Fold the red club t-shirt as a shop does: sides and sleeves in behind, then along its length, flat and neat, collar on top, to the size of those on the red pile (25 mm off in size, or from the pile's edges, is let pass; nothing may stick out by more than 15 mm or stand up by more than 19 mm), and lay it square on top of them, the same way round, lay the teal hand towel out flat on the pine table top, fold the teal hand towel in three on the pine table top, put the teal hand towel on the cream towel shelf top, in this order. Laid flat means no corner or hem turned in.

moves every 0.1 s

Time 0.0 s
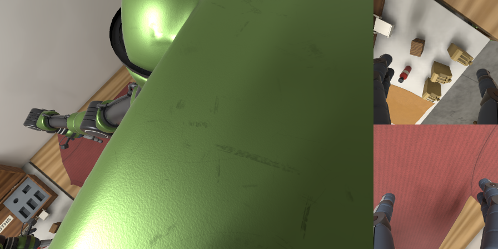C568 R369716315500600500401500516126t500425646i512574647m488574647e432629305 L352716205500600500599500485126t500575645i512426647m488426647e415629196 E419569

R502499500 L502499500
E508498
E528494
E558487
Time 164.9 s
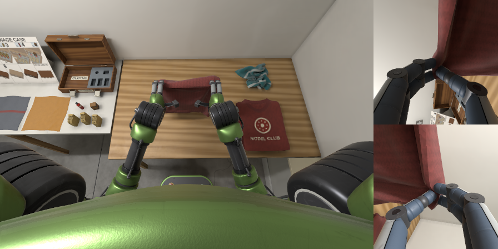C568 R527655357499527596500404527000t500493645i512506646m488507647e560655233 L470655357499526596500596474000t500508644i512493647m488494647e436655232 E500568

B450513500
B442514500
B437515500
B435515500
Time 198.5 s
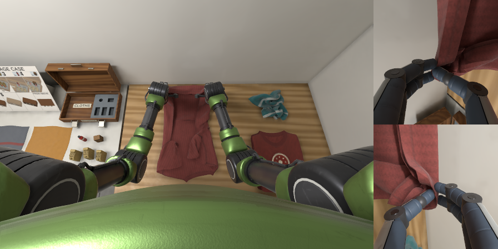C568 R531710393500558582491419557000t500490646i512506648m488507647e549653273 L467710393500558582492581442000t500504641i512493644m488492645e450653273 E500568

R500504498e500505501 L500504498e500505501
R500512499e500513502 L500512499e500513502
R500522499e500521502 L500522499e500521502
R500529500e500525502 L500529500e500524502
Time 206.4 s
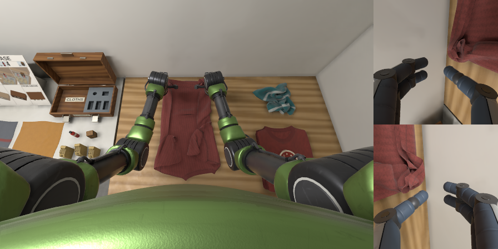C568 R530705403499557582491418557024t500479645i512520646m488520647e548650283 L467705403499557582492582443024t500521646i512480646m488480647e451650283 E500568

hold
R500497499 L500496499
R500491499e499491503 L500490499e500491502
R500482499e499482503 L500482499e500482502
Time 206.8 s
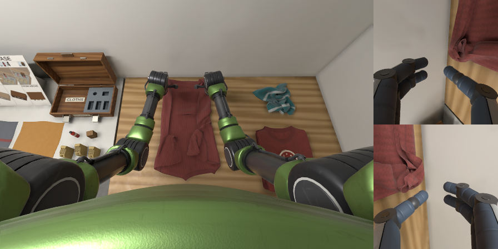C568 R530705403499557582491418557024t500479645i512520646m488520647e548651283 L467705403499557582492582443024t500521646i512480646m488480647e451651282 E500568

R500473499e499474503 L500474499e500475502
R500468499e500473502 L500468498e500473502
R500469499e500473502 L500469498e500473502
R500471499e500473502 L500471499e500473502
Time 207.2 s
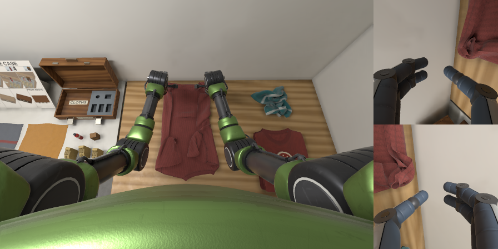C568 R530704403499557582491418557024t500479645i512520646m488520647e548651283 L467704403499557582492582443024t500521646i512480646m488480647e451651282 E500568

R500474499e500473503 L500474499e500473503
R500476499e499473503 L500475500e500473503
R500482499e499475503 L500481499e500475503
hold
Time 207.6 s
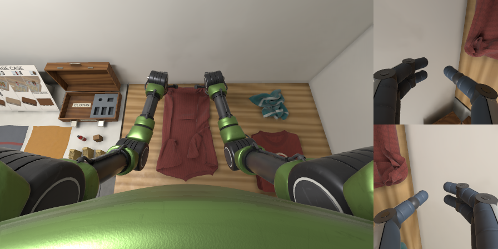C568 R530705403499557582491418557024t500479645i512520646m488520647e548651283 L467705403499557582492582443024t500521646i512480646m488480647e451651282 E500568

hold
hold
hold
R500498499
hold
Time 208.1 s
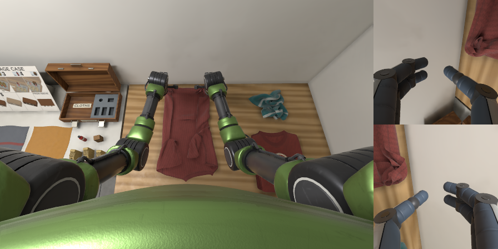C568 R530705403499557582491418557024t500479645i512520646m488520647e548650283 L467705403499557582492582443024t500521646i512480646m488480647e451650282 E500568

B498500500
B490499500
B476499499
B461498499
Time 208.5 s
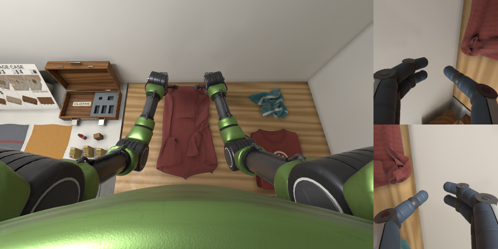C568 R530706401499558582491419557024t500479645i512520646m488520647e548650281 L467706401499558582492581442024t500521646i512480646m488480647e451650280 E500568

R501495493 L500495493 B449497499
B442497499
B439497498
B441497498
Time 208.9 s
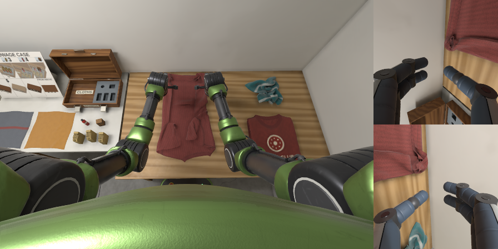C568 R530705403499557582491418556024t500479645i512520646m488520647e547650287 L466704403499557582492582443024t500521646i512480646m488480647e451650286 E500568

B447497499
B458498499
B472498499
B487499500
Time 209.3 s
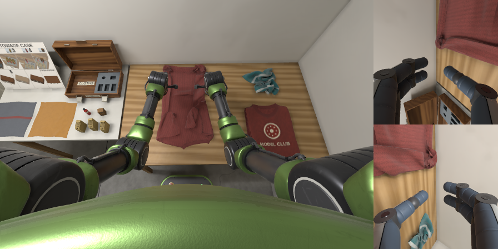C568 R530705405499557582491418556024t500479645i512520646m488520647e547650287 L466705405499557582492582443024t500521646i512480646m488480647e451650286 E500568

hold
hold
hold
hold
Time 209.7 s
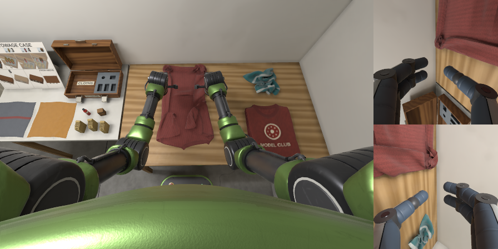C568 R530706403499557582491418557024t500479645i512520646m488520647e548650282 L467706403499558582492581443024t500521646i512480646m488480647e452650281 E500568

hold
hold
hold
hold
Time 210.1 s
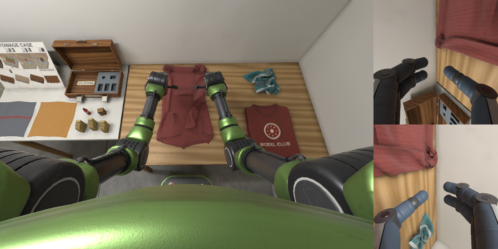C568 R530705404499557582491418557024t500479645i512520646m488520647e548650284 L466705403499557582492582443024t500521646i512480646m488480647e451650283 E500568

hold
hold
hold
R500500493499500500500t500502500i500498500m500497500 L500500493499500500500t500497500i500501501m500503500
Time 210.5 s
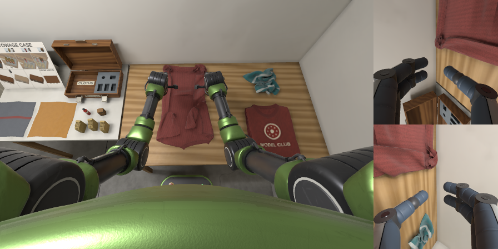C568 R530705403499557582491418557023t500479645i512520646m488520647e548650283 L466705403499557582492582443024t500521646i512480646m488480647e451650282 E500568

R499502487498500500500t500504500i500495500m500495500 L500502487498500500500t500494500i500509501m500505500
R499505480496500500500t500504500m500495500 L500505479496499499500i500504500m500505500
R499508476494500500500t500504500i500495500m500495500 L501508474495499499500t500494500i500506500m500505500
R499511471493500501500t500504500i500495500m500495500 L501510469493499499500t500498500i500501500m500502500
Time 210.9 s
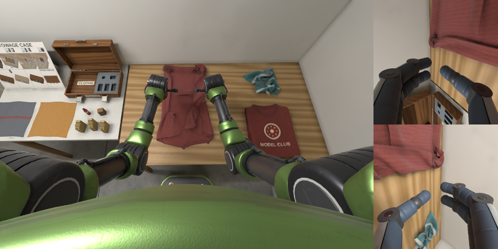C568 R530708397499562579491422561013t500484645i512515646m488514647e548651280 L467708396499561579493579439012t500515646i512486647m488486647e451651279 E500568

R498512468492501501500t500501500i500499500m500499500 L502511467492499498500t500493497i500507498m500505498
R498513466491501501500t500507497i500494498m500494498 L502512465491498498500t500498500i500503500m500503500
R499513467490501500500t500502500i500498500m500499500 L502513464491498498500t500494497i500505498m500505498
R499514467490500500500t500505498i500495498m500495498 L501513464491498498500t500489495i500508496m500509497
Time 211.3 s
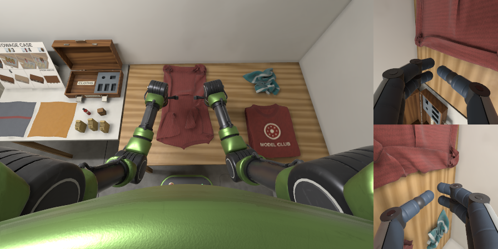C568 R529713385499570572492429570005t500489644i512511646m488510646e549653274 L467712384499569572496572431002t500509644i512490646m488490645e450653272 E500568

R499513468490500501500t500511495i500491496m500490496 L501514464490498498500t500502501i500499501m500500501
R499514467490500501500t500499502i500501501m500501501 L502514466490498498500i500497502
R499514468489501501500t500500501i500500501m500500501 L503514466490498498500
R499515468489501500500t500493503i500505502m500506502 L503514466490498498500
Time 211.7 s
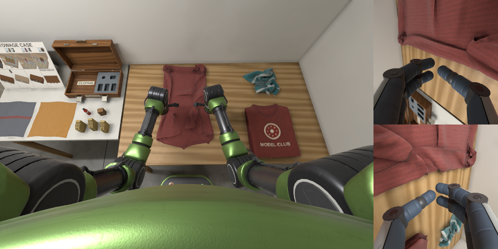C568 R529718374499578562493438578000t500491644i512508645m488508646e550654270 L468718372499577563500563423005t500512645i512490646m488490647e449655267 E500568

R499515468489501500500i500503501 L503515466489498498500
R500515468489501501500t500497501 L503515466489497498500
R500515469488501501500 L504515466488497498500
R500516469488502501500 L506515465488497498500
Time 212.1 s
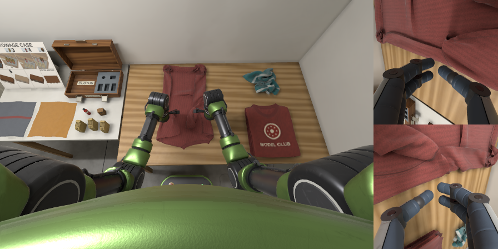C568 R529724363499586551495449586006t500488645i512511646m488511646e551655267 L469723360499586552504552415006t500512645i512489647m488489647e448655263 E500568

R500516469487502501500 L507516466487497498500
R500516469487502501500 L507517466487496498500
R500516470487501501500 L507517466487496498500
R500517471487501500500 L507517466487496498500
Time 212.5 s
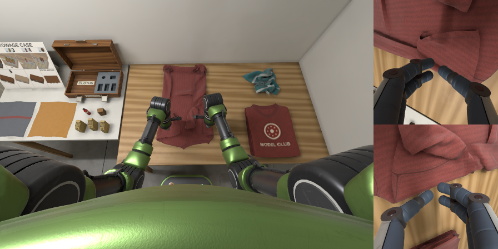C568 R529730352499593537497463593006t500488645i512511646m488511646e551655266 L472730348499593538509538408006t500512645i512489647m488489647e448656261 E500568

R500518472487501500500 L508517468487496498500
R500518473487502500500 L507518470487496499500
R500518475487501500500 L507519471486497499500
R500518476487501500500 L506519473486497499500
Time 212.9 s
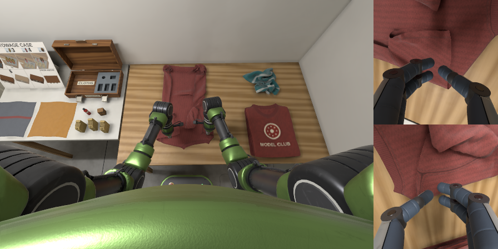C568 R529737343500598522498478598006t500488645i512511646m488511646e551655267 L475736337499597522514522403006t500512645i512489647m488489647e448656261 E500568

R500519478486500500500 L505520474486497499500
R499521479485500500500 L504521476485497499500
R499522481486500500500 L504522478485497499500
R499522485489500500500 L503522482489498500500
